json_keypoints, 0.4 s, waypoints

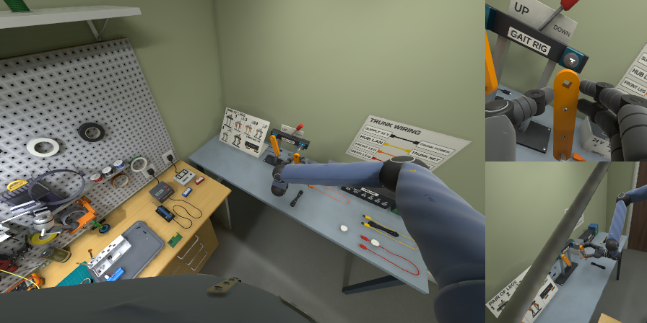R 894 -68 235, 97 -25 -4, -22 -90 38, 32, tips 0 -28 176, 15 27 177, -15 26 178. Base. Camera 134 22 958, 65 22 -73, 32 -95 0
{"arm": {"points": [778.4, -37.4, 239.7, 900.1, -44.4, 225.3, 888.7, -90.9, 244.9], "thumb": [0.0, -27.6, 175.6], "index": [15.2, 26.9, 177.3], "middle": [-15.2, 26.4, 177.6]}, "base": [0.0, 0.0, 0.000]}

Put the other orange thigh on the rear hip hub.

{"arm": {"points": [784.8, -36.4, 238.8, 905.1, -50.6, 229.7, 896.7, -83.0, 246.0], "thumb": [0.0, 0.7, 164.5], "index": [15.2, 3.0, 168.4], "middle": [-15.2, 1.7, 168.6]}, "base": [0.1, 0.0, 0.000]}
